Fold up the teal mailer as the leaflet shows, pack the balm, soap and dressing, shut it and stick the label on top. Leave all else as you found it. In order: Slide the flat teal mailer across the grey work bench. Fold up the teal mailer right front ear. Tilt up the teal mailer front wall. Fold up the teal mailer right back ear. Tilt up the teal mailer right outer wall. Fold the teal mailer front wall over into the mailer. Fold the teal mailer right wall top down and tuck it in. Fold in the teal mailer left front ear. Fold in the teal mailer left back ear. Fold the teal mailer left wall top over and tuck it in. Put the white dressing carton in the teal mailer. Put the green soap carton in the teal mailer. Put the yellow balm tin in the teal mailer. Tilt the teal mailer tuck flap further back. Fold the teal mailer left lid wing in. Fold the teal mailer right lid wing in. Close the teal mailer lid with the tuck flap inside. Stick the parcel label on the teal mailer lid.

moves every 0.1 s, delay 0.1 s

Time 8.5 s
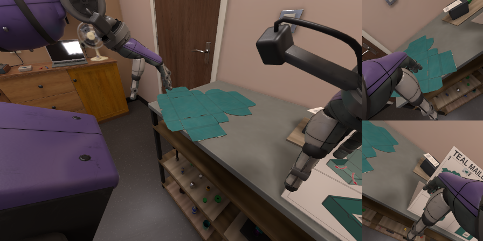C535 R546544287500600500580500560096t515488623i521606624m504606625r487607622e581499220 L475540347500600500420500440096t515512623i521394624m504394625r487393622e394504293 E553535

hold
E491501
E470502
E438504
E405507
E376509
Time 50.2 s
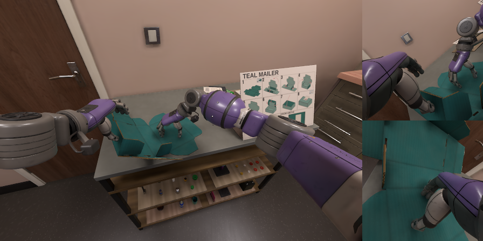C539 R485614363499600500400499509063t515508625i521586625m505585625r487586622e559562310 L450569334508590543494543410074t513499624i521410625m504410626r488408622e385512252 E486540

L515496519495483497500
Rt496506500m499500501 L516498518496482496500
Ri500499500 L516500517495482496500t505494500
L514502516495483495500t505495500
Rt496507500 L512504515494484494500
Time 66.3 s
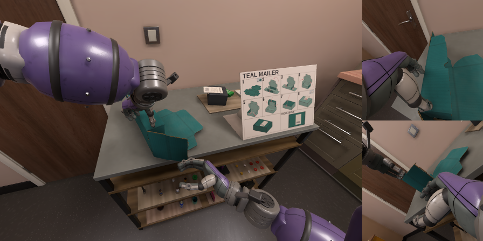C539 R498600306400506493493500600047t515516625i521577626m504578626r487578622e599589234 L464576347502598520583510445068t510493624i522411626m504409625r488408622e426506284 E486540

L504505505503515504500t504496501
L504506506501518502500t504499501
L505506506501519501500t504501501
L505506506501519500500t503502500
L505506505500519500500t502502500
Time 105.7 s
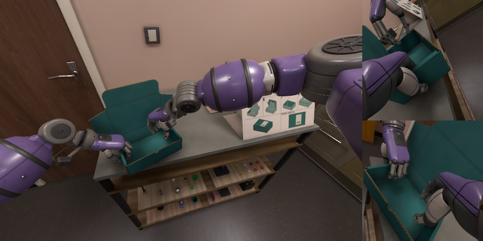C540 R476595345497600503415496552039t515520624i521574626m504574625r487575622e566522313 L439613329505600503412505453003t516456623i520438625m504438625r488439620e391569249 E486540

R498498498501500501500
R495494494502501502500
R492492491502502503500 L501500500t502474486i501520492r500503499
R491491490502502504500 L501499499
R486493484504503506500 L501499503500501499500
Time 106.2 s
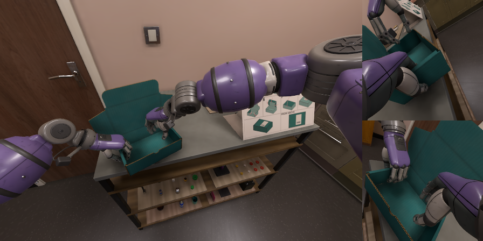C540 R473592342493600505416492554040t515519624i521574626m504574625r487575622e567523313 L439613329505600503412505453003t516456623i521438625m504439625r488439620e391569249 E486540

R476498472507505509500 L499499511500504499500
R467501463510506513500 L497500517500507500500
R464501462511507515500 L496500519500508500500
R465500463511507515500e474541504 L498499515500506500500
R467500464510507514500e467538502 L499499508
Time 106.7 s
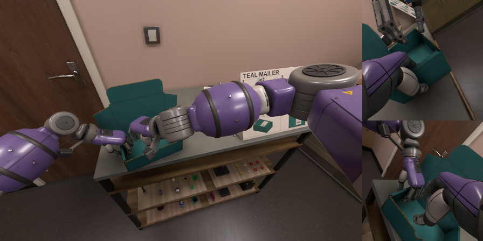C540 R458591327475594522426467559040t515519624i521574626m504574625r487575622e560540315 L438613335506600502408506462003t516456623i523438625m504439625r488439620e397569258 E486540

R474500472507505511500e471529500
R486500485e484516499
Re497504500
R501501500501500500500
hold
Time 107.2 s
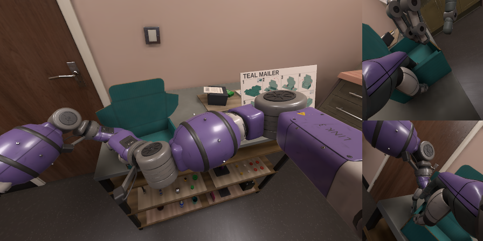C540 R449590318465588531435453560040t515519624i521574626m504574625r487575622e552548315 L438613336506600502407506463003t516456623i523438625m504438625r488439620e397569258 E486540

hold
Lt501475487i497519492m500508496r500504498
hold
R500500500 L500499499
R500500499
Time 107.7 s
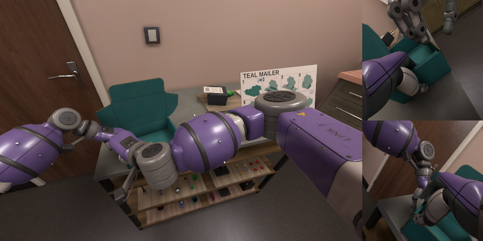C540 R449591318465588532435453559040t515519624i521574626m504574625r487575622e552548315 L438612336506600502407506463003t516456623i520438625m504439624r488439620e397569258 E486540

hold
hold
hold
Re502506499
Re505520495
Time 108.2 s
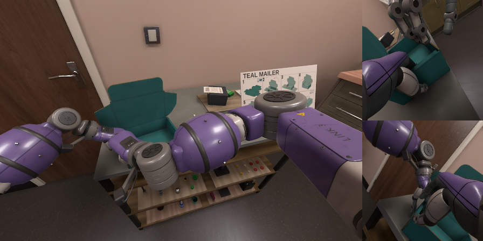C540 R449591318465588532435453559040t515519624i521574626m504574625r487575622e553549315 L438612336506600502407506463003t516456623i520438625m504439624r488440620e397569258 E486540

R500500500e507533490
Re506538487
Re505537486
Re503537484
Re501537481
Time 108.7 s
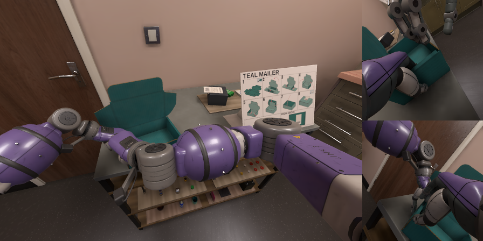C540 R449590318465588532435453559040t515519624i521574626m504574625r487575622e555567308 L438612336506600502407506463003t516456623i520438625m504439624r488440620e397569258 E486540

Re499536479 L500500500t500476488i501520492
Re497534478
Re496527482
hold
hold
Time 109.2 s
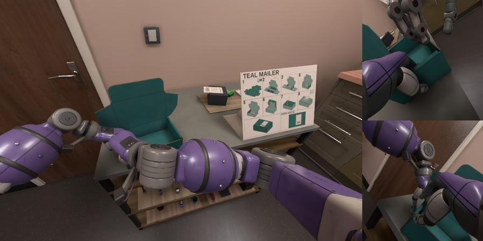C540 R449591318465588532435453559040t515519624i521574626m504574625r487575622e554581299 L438612336506600502407506463003t516457623i523438625m504439624r488440620e397569258 E486540

R502511501500497500500 L500500500
R503523501500495500500 L500502500
R503524501500495500500
R502520501500496500500 L501502500
R501515501 L500503500
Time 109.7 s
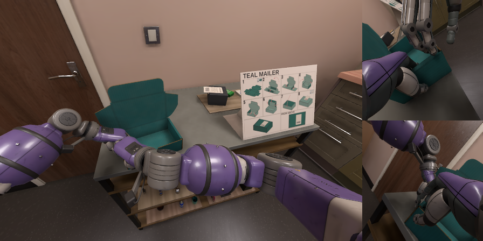C540 R450599318463588529431453555040t515519624i521574626m504574625r487575622e559583297 L438613336506600502407506463003t516457623i523438625m504439624r488439620e397569258 E486540

R502514501 L500504500
R502513501 L500504500
R502516501m500498501 L500505500
R501519502 L500507500
R501521502m500495502 L500508500
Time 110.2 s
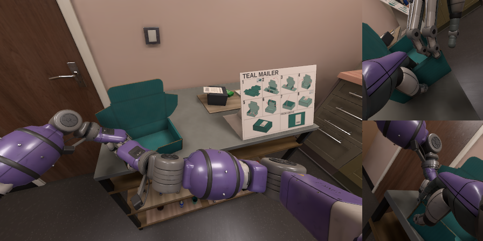C539 R450602319461587531431450553042t515519624i521574626m504578624r487575622e560585295 L438614337506600503407506463003t516457623i523438625m504439624r488439620e397569259 E486540

R501521503m500493503
R501520503
Rm500490504
Rm500489503
Rm500488503
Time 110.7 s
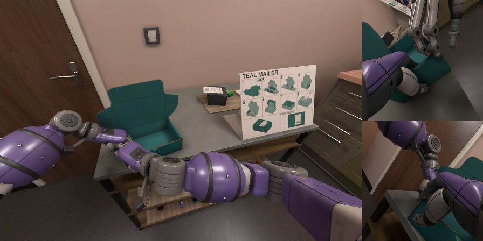C539 R450602319460585533432448552043t515519624i521575626m504579625r487575622e561586294 L438614337506600503407506463003t516457623i523438625m504439624r488439620e397570259 E486540

R500518504t500496500i500504500m500492503r500505500
R500506503t500494500i500506500m500495503r500506500
R500492502t500497500i500503500m500493502r500504500e495488512
R502476503496501497500t500493500i500506500m500499502r500506500e495483516 Li497520491
R508462503498502499500t500489500i500510500m500510500r500511500e500481516 L499507501499501501500
R523463506500504500500t500485500i500514500m500518499r500514500e514482510 L493506504500504501500
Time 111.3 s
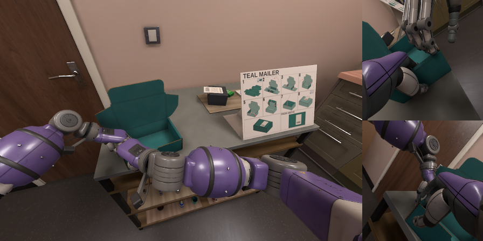C539 R452595318463588530431452554050t515513624i521581626m504575628r487582622e561581298 L438614336506600503407507463003t516457623i521438625m504439624r488439620e397569258 E486540

R536470513501506501500t500489500m500515498e529483503 L485504509500507500500
R543475516501507502500m500509498e537483498 L480503511499509500500
R544477516501507502500e540482495 L479501511499510501500t501477489
R545477516502508502500m500502499e541480492 L479500511500510501500
R544476516502507502500 L483499510500509500500
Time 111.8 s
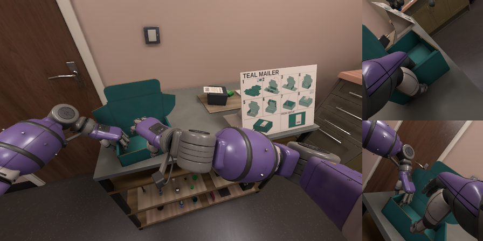C540 R472580325464586536439449561079t515500624i521593626m504593626r487594622e579571297 L430614341506600501403506477003t515456623i520437625m504439624r488440619e402565267 E486540

R543474517503506502500 L489498507
R540472518503506503500
R535468520504504504500
R531463522505502504500
R528461524505501504500
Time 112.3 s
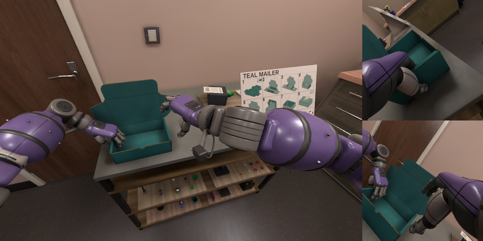C540 R492566334464582544448443563079t515499624i521593626m504594625r487594622e595561291 L426613343506600501402506483003t515456623i520438625m504439624r488440619e405563270 E486540

R525461524505501504500
R525460524506500504500e518474488
R525460523506500505500e517475487
R523463522505500505500
R520468519504500504500
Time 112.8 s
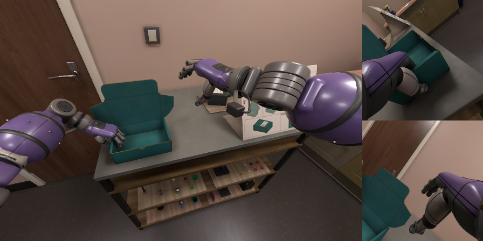C540 R505545347458574552453433558079t515499624i521593626m504594625r487594622e606547285 L426614343506600501402506483003t515456623i520438625m504439624r488440619e405563270 E486540

R511481511503500502500
R504493504
Lt500477489i500521491m501508497
hold
hold
hold
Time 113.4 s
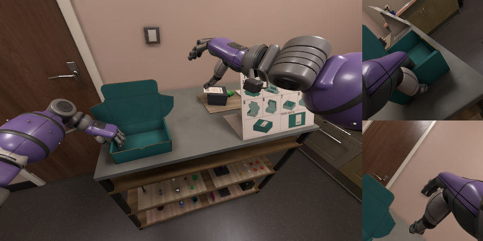C540 R511536352455571555455429555079t515500624i521593626m504594625r487594622e608543283 L426614343506600501402506483003t515456623i518438625m504439625r488440619e405563270 E486540

Lt500488495i501511496m500504498r500502499
Lt501500500i501500500m499500500r500500501
L501500500t500501500i500499500m500499500r500499500
Lt500501500i500498500m500498500r500498500
Lt500501500i499498500m501498500r500497499
Lt500502500i500498500m500497500r500497500
Lt500515500i500492500m500492500r500490501
Lt500522500i502486500m500486500r500487502
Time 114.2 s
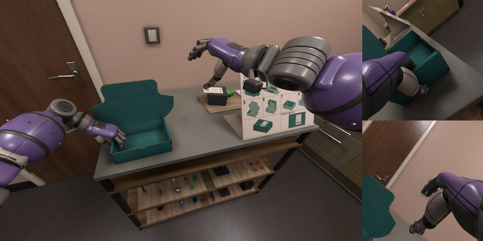C540 R511536352455571555455429555079t515500624i521593626m504594625r487594622e608543283 L427614343506600501402506483011t515460623i518434625m504435625r488436620e405563270 E486540

Lt500520501i502488500m500488500r500486502
Li502494500m500494500r500492501
Li501501500m500500501r500498500
Lm500501500r500501500
Lm500501500
